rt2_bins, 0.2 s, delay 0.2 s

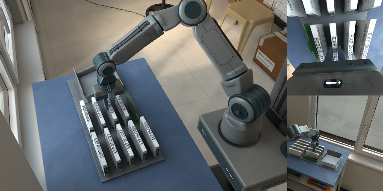R 511 -271 86, 0 -1 -100, 100 5 0, 15. Base. Camera 648 541 976, -23 -66 -71, -94 34 0

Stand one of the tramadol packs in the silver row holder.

0 133 113 152 128 128 128 230 128 128 128
